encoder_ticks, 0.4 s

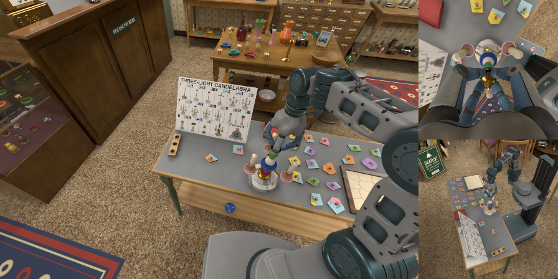R joints 68 -89 10 98 0 72 -135, 463 -20 268, 0 0 -100, -92 40 0, 22, tips 0 -20 157, 20 0 157, 0 21 157, -21 0 157. Torso joints 581. Base. Head 8 50. Camera 17 174 788, 64 9 -77, 14 -99 0
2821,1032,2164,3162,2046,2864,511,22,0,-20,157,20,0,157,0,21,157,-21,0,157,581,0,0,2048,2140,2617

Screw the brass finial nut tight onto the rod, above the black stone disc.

2799,1053,2152,3177,2047,2864,1101,7,0,-9,153,7,0,151,0,8,151,-7,0,150,581,0,0,2048,2139,2617
